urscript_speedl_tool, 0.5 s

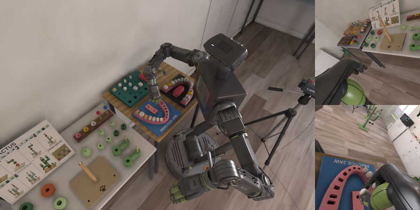R 5 1009 796, 1 100 0, 28 0 -96, 5, tips 15 31 124, 16 57 125, 7 45 64, -10 42 57, -22 42 52. L 122 797 186, 0 100 0, 98 0 18, 96, tips 15 12 123, 21 -106 124, 4 -106 125, -13 -107 122, -28 -104 102. Base. Camera 1124, 1 80 61, 100 -1 0

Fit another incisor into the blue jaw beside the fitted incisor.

speedl(in_tool([0.045, 0.186, 0.029, -0.01, -0.01, -0.53]), a=5) # right
rq_move(255) # right
set_thumb([0.000, 0.000, 0.000]) # right
set_index([0.000, 0.000, 0.000]) # right
set_middle([0.000, 0.000, 0.000]) # right
set_ring([0.000, 0.000, 0.000]) # right
set_little([0.000, 0.000, 0.000]) # right
speedl(in_tool([-0.002, -0.001, 0.001, 0.00, 0.00, 0.00]), a=5) # left
rq_move(0) # left
set_thumb([0.000, 0.000, 0.000]) # left
set_index([0.000, 0.000, 0.000]) # left
set_middle([0.000, 0.000, 0.000]) # left
set_ring([0.000, 0.000, 0.000]) # left
set_little([0.000, 0.000, 0.000]) # left
set_base([0.000, 0.000, 0.000])
